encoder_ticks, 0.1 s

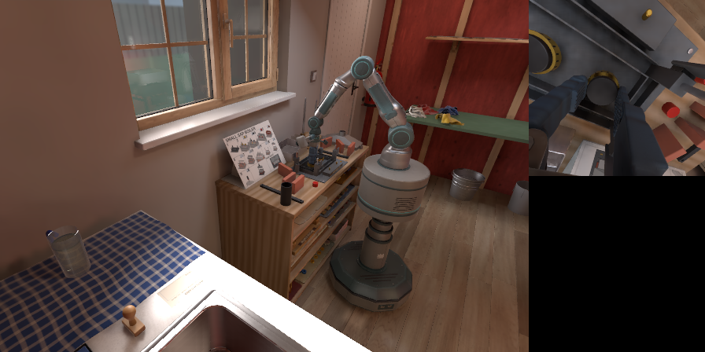R joints -64 32 120 10 29 -10, 217 422 59, -8 3 -100, -89 44 9, 46. Torso joints 170. Base. Camera -1338 847 822, 87 -7 -48, -8 -100 1
1325,2412,3412,2166,2375,1939,46,170,0,0,2048

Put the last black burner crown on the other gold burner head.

1325,2419,3413,2167,2366,1939,37,170,0,0,2048
